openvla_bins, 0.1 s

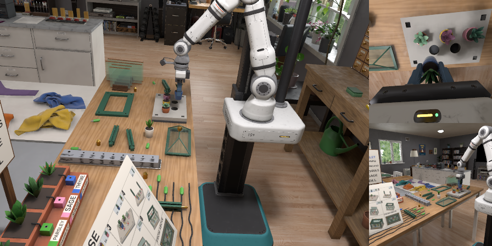R -28 -154 1460, -8 87 49, -2 -50 87, 39. Base. Camera 733, 8 -86 -50

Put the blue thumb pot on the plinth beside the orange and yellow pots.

123 136 136 128 128 128 66 128 128 128
